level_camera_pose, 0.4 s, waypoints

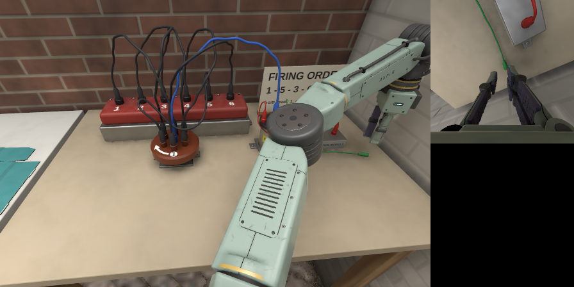R 458 370 476, 7 100 -3, 39 0 92, 20. Base. Camera 1308, 0 64 76, 100 0 0
R615592369507600497539500592020 B500500500

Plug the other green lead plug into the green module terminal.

R613610371505600499517500599020
